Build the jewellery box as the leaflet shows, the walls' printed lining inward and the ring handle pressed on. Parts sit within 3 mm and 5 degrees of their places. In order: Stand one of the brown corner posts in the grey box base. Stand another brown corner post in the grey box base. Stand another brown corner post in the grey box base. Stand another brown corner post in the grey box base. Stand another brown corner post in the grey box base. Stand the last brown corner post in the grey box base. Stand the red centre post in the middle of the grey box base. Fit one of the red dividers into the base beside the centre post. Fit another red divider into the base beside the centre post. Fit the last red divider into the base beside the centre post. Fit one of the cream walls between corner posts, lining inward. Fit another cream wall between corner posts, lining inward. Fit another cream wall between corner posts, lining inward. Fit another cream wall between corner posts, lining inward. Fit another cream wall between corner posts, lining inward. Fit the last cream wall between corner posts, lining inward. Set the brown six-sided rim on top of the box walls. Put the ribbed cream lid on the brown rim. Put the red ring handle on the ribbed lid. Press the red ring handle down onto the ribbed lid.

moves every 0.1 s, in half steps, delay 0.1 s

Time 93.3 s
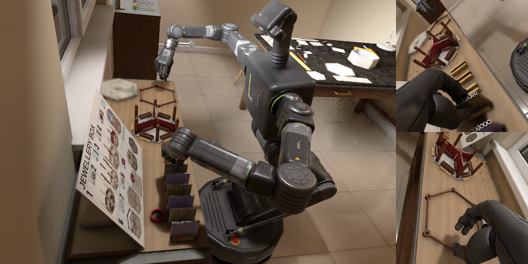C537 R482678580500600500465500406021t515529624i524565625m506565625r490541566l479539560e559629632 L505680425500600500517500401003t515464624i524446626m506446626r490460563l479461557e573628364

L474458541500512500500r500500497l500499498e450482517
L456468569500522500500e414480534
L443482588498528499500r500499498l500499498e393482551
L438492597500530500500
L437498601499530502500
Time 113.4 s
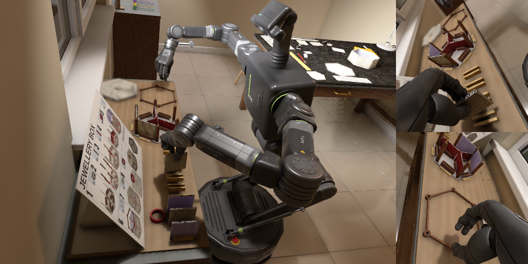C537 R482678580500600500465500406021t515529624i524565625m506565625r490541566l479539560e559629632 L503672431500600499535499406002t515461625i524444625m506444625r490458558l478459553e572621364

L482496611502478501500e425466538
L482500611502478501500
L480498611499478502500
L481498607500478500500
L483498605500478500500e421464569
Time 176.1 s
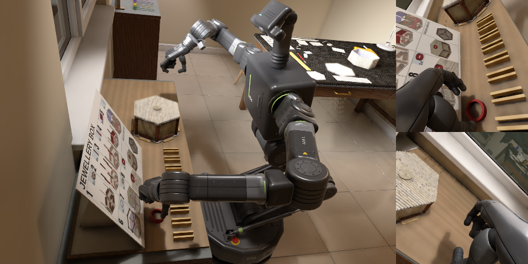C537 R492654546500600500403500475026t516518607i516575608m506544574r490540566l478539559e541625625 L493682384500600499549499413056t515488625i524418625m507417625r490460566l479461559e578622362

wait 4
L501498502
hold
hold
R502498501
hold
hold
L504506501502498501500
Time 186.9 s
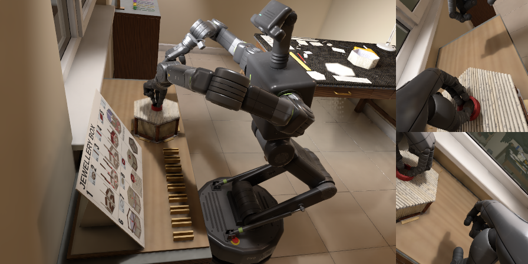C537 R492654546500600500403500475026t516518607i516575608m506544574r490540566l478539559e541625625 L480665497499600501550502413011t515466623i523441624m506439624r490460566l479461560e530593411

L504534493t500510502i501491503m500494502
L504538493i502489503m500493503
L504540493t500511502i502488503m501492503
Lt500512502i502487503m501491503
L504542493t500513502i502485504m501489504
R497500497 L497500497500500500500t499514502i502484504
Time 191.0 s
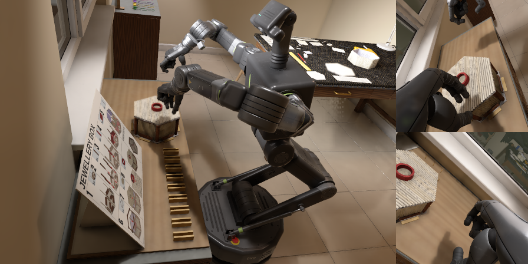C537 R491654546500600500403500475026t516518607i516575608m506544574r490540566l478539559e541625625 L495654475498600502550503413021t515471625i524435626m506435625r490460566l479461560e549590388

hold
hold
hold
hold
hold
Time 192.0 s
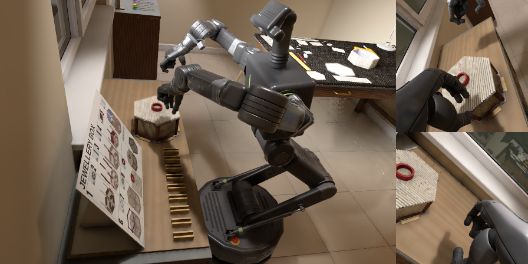C537 R491654546500600500403500475026t516518607i516575608m506544574r490540566l478539559e541625625 L495654475499600502550503413021t515471625i524435626m506435625r490460566l479461560e549590388

done
